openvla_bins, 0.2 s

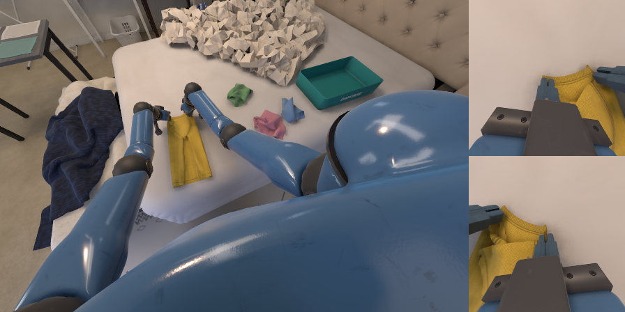R -260 -245 900, -35 19 92, 60 -71 37, 5. L -375 -216 886, 5 -11 99, 100 7 -4, 2. Base. Camera 691, 0 -48 -88

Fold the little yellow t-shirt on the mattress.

128 128 128 128 128 128 18 128 128 128 128 128 128 13 128 128 128
